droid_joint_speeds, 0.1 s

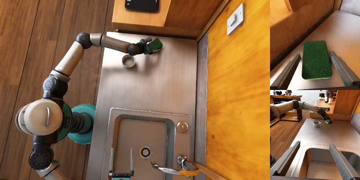R joints 72 47 -35 84 -49 91 -44, 413 -107 1139, -9 92 -37, 100 8 -5, 80. L joints 109 70 -121 79 -126 51 69, 539 552 932, 58 49 -66, 66 -75 2, 80. Torso joints 160. Camera 460 10 2045, -2 20 -98, 100 10 0

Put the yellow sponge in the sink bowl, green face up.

[0.00, 0.00, 0.00, 0.00, 0.00, 0.00, 0.00, 0.00, 0.00, 0.00, 0.00, 0.00, 0.00, 0.00, 0.00, 0.00, 0.000]
